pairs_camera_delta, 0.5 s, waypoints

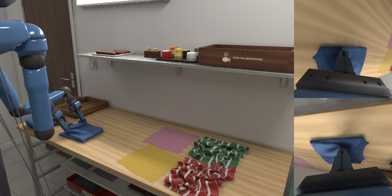R -544 191 1578, 45 77 45, -79 11 60, 6. L -464 148 1712, 49 85 18, 74 -29 -61, 3. Base. Camera 724, -2 -95 -30

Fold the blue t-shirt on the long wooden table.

R: position x=-11 y=+26 z=+15 rotation rx=-3.3 ry=+1.6 rz=-2.1 grip=+1 | L: position x=-10 y=+26 z=+14 rotation rx=-2.7 ry=+0.9 rz=-0.8 grip=-2 | base forward=+0 left=+0 turn_left=+0.0
